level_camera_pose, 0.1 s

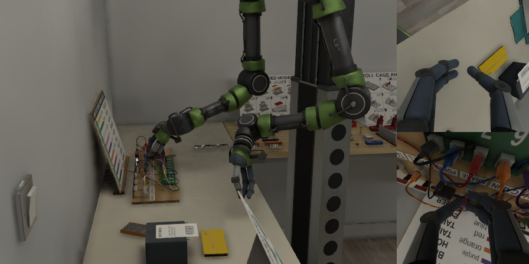R -212 643 1911, -57 80 18, 25 38 -89, 5, tips 0 -9 145, 12 17 147, -12 10 145. L 134 616 1422, 2 88 -47, -54 -39 -75, 15, tips 0 17 145, 12 -15 146, -12 -16 147. Base. Camera 709, 0 28 96, 100 1 0
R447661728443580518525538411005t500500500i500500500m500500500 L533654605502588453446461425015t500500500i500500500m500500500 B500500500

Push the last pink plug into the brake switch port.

R447664728443580519525539411000t500511495m500480490
